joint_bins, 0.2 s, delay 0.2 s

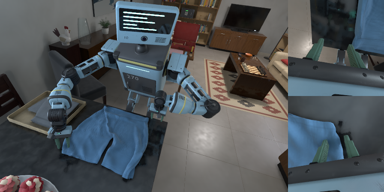R joints 99 32 -84 62 -100 66 -1, 670 -249 804, 22 14 -97, 52 -86 -1, 40. L joints 83 56 -74 143 -102 98 85, 275 210 856, -14 0 -99, 2 -100 0, 60. Torso joints 412. Base. Camera 1036 297 1610, -77 -20 -60, -32 94 10

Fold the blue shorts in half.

128 127 128 127 128 128 127 92 128 128 128 128 128 128 128 140 128 128 128 128
